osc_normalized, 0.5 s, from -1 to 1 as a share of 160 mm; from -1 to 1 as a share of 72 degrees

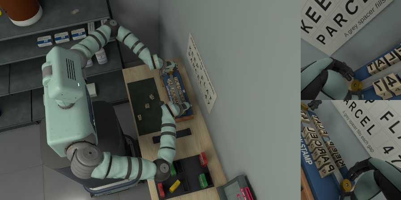R 540 -5 88, 7 2 -100, 94 33 7, 34, tips 12 16 104, 20 62 105, 5 62 105. L 544 260 89, 7 2 -100, -94 -32 -7, 34, tips 14 -16 104, 19 -63 105, 5 -63 105. Base. Camera 276 -512 1321, 7 45 -89, 97 -24 -4

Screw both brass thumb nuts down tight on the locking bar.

[-0.001, -0.001, 0.005, -0.003, -0.003, 0.092, 0.15, 0.000, 0.000, 0.000, 0.000, 0.000, 0.000, 0.000, 0.000, 0.000, -0.003, -0.001, 0.003, -0.001, 0.000, 0.092, 0.15, -0.007, -0.001, 0.000, 0.000, 0.000, 0.000, 0.000, 0.000, 0.000, 0.000, 0.000, 0.000]
